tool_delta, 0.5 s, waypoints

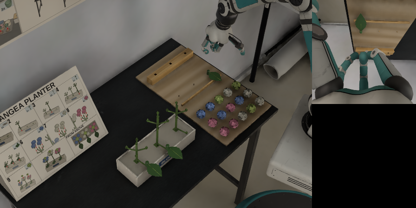R 220 1372 1460, -16 98 15, -98 -18 12, 92, tips 0 -118 127, -6 3 132, 14 20 147, 11 -16 110, -23 -7 147. Base. Camera 1545, 0 76 65, 100 0 0

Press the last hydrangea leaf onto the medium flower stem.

R492483605500499500499t500500500i499499500m500500500r500501502l501500500
